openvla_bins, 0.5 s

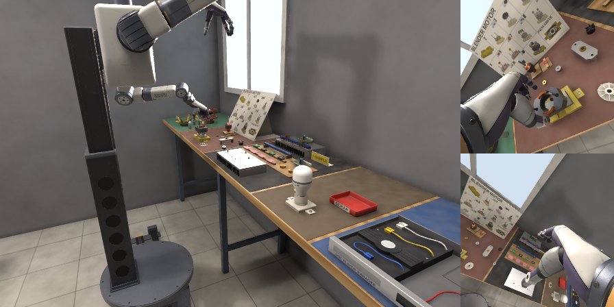R -59 -552 1239, 3 95 32, 91 -15 38, 96, tips 15 -12 123, 21 106 124, 4 106 125, -13 107 122, -28 104 102. L -175 -190 1634, -2 90 43, -91 16 -37, 48, tips 15 -4 124, 15 -90 126, 7 -44 74, -10 -41 66, -21 -39 59. Camera 1237, -3 -95 -31

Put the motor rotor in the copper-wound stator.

128 128 128 128 128 128 255 128 128 128 128 128 128 128 128 128 128 128 128 128 128 128 177 93 152 101 190 143 125 128 128 128 128 128 128 128 128 128 128 128 128 128 128 128
